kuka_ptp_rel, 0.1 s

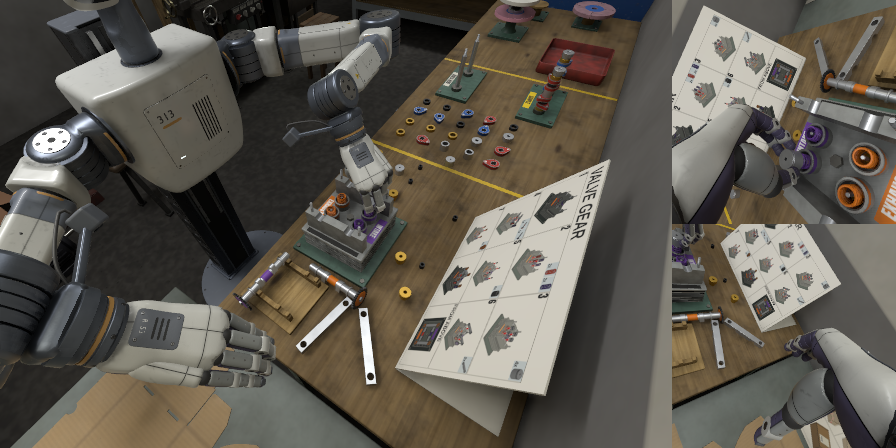R joints 76 53 -38 95 86 -94 -4, 563 -284 252, 0 0 -100, 76 65 0, 96, tips 15 -12 123, 21 106 124, 4 106 125, -13 107 122, -28 104 102. L joints 95 43 -85 119 63 -77 45, 528 104 137, 10 17 -98, -87 50 0, 20, tips 15 -29 125, 24 -63 126, 6 -64 126, -10 -42 57, -22 -42 52. Torso joints 624. Camera 766 -271 657, -40 44 -80, 80 60 -6

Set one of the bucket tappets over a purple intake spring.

L: PTP_REL {A1 -0.26, A2 0.14, A3 -0.21, A4 0.36, A5 -0.89, A6 0.18, A7 0.29}
L: GRIP(5.1)
